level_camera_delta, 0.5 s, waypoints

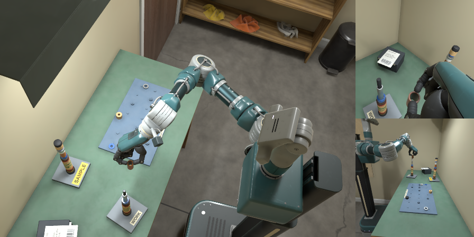R -62 1045 443, 3 92 -40, -100 0 -7, 9, tips 18 30 107, 18 62 108, 7 45 63, -10 42 56, -22 42 51. Camera 1332, 8 85 52, 100 -10 0

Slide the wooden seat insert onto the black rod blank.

R484489425501494500491t499504497i501493497m500500500r500499501l500500500
